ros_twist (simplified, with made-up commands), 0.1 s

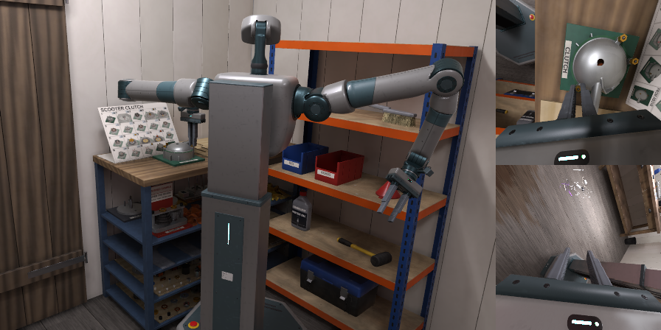R 16 -530 899, -64 30 -71, -31 74 60, 42. L 417 493 950, 0 0 -100, 11 99 0, 12. Base. Camera -1478 -582 1470, 89 36 -28, 38 -92 4

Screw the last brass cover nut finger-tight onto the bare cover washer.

right_twist: {linear: {x: -0.002, y: -0.006, z: -0.004}, angular: {x: 0.00, y: 0.00, z: 0.00}}
right_gripper: {position: 0.043}
left_twist: {linear: {x: 0.000, y: -0.006, z: 0.003}, angular: {x: 0.00, y: 0.00, z: 0.00}}
left_gripper: {position: 0.027}
cmd_vel: {linear: {x: -0.001, y: -0.002}, angular: {z: -0.01}}
